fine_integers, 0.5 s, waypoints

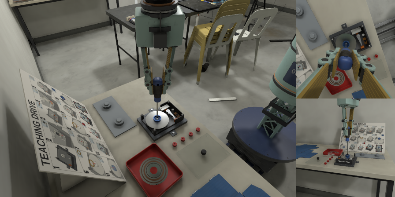R 906 -180 984, 0 0 -100, -86 52 0, 30. Base. Camera 1180 197 1360, -39 -62 -68, -84 55 -3
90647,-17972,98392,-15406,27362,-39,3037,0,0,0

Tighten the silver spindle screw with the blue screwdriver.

90634,-18167,98187,-3203,31249,-16,2153,-9,9,-2
